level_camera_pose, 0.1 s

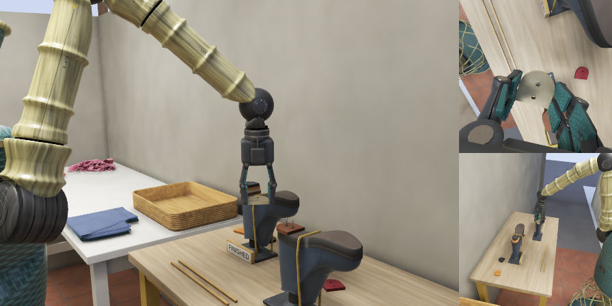R 64 298 1077, 0 100 1, 100 0 -1, 52. Base. Camera 566, -1 17 99, 100 3 0
R516575519500600501600500499052 B500500500

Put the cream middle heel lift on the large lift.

R525572510500600501597499525043
